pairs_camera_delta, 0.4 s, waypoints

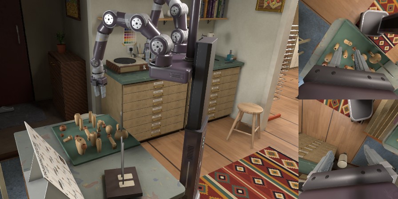R 7 -302 1864, -4 92 38, -38 34 -86, 94. L -310 -30 1579, 2 89 46, 88 21 -43, 40. Base. Camera 799, 4 -92 -39

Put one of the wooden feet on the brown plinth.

R: position x=+0 y=+0 z=+0 rotation rx=+0.0 ry=+0.0 rz=+0.1 | L: position x=+3 y=+38 z=+4 rotation rx=-1.2 ry=-24.8 rz=-9.7 | base forward=+0 left=+0 turn_left=+0.0
